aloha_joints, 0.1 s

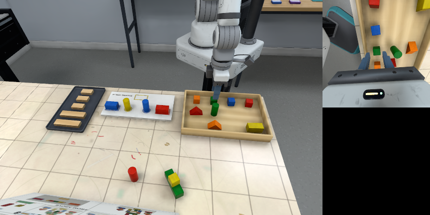R joints -44 21 137 0 22 94, 313 244 63, 0 0 -100, 77 64 0, 37. Torso joints 437. Base. Camera 847 526 566, -47 -53 -71, -72 70 -4
[-0.769, 0.372, 2.393, -0.001, 0.380, 1.646, 0.33, 0.437, 0.000, 0.000, 0.000]

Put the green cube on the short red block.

[-0.765, 0.408, 2.391, 0.001, 0.346, 1.641, 0.33, 0.437, 0.000, 0.000, 0.000]
